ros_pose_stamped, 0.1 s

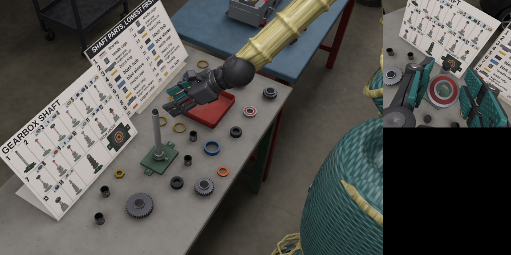R 635 122 305, 66 40 -64, 52 -86 0, 50. Base. Camera 48 746 1223, 41 -49 -77, -77 -64 0
pose: {position: {x: 0.6350, y: 0.1215, z: 0.3050}, orientation: {x: -0.873, y: -0.243, z: -0.407, w: 0.113}}
gripper: {position: 0.0504}
base: {forward: 0.0000, left: 0.0000, turn_left: 0.000}

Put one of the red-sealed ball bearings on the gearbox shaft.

pose: {position: {x: 0.6379, y: 0.1235, z: 0.3048}, orientation: {x: -0.873, y: -0.243, z: -0.407, w: 0.113}}
gripper: {position: 0.0357}
